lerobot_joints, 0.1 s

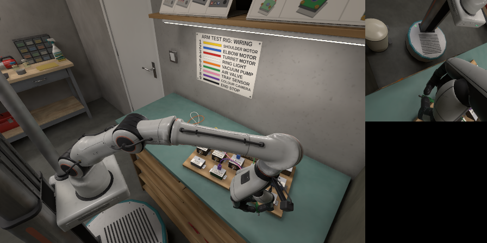R joints 47 51 43 -37 119 138, 539 -522 96, 35 -28 -90, -60 67 -44, 0, tips 24 52 156, 26 78 158, 9 64 89, -14 61 79, -31 60 72. Torso joints 479. Base. Camera 191 -675 731, 38 70 -60, 85 -52 -7
{"j1.pos": 47.3, "j2.pos": 51.2, "j3.pos": 42.7, "j4.pos": -37.0, "j5.pos": 119.5, "j6.pos": 138.5, "grip.pos": 0, "thumb_x.pos": 23.8, "thumb_y.pos": 52.3, "thumb_z.pos": 156.1, "index_x.pos": 26.2, "index_y.pos": 78.4, "index_z.pos": 157.8, "middle_x.pos": 9.4, "middle_y.pos": 63.7, "middle_z.pos": 89.2, "ring_x.pos": -14.2, "ring_y.pos": 60.9, "ring_z.pos": 79.5, "little_x.pos": -31.3, "little_y.pos": 59.7, "little_z.pos": 71.9, "t1.pos": 479.4, "forward.pos": 0.0, "left.pos": 0.0, "turn_left.pos": 0.0}

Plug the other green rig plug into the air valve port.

{"j1.pos": 41.4, "j2.pos": 50.5, "j3.pos": 45.8, "j4.pos": -49.9, "j5.pos": 116.8, "j6.pos": 141.0, "grip.pos": 0, "thumb_x.pos": 25.6, "thumb_y.pos": 63.2, "thumb_z.pos": 150.2, "index_x.pos": 27.8, "index_y.pos": 69.0, "index_z.pos": 152.3, "middle_x.pos": 9.4, "middle_y.pos": 63.7, "middle_z.pos": 89.1, "ring_x.pos": -14.6, "ring_y.pos": 60.8, "ring_z.pos": 79.7, "little_x.pos": -30.8, "little_y.pos": 59.5, "little_z.pos": 72.1, "t1.pos": 479.4, "forward.pos": -0.1, "left.pos": 0.1, "turn_left.pos": 0.0}
